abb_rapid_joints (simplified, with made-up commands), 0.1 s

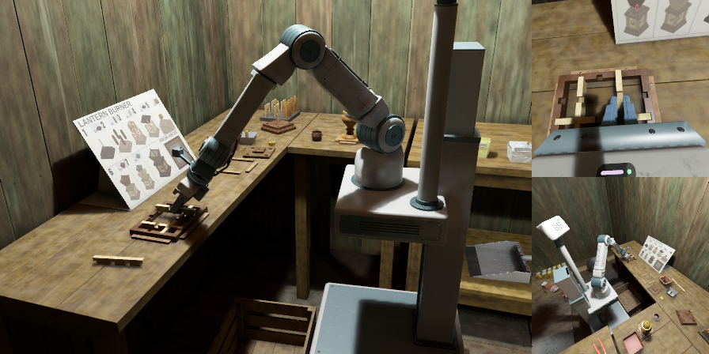R joints -43 39 -10 104 113 -19 103, 612 284 32, 61 -4 -79, -9 -100 -1, 10. Torso joints 403. Base. Camera 39 1432 637, 24 -89 -38, -97 -24 -4
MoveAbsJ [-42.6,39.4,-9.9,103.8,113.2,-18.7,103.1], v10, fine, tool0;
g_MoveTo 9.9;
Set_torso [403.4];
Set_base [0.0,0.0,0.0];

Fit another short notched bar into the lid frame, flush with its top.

MoveAbsJ [-43.4,40.9,-11.1,103.6,112.0,-17.6,105.0], v60, fine, tool0;
g_MoveTo 0.0;
Set_base [0.1,0.0,0.0];
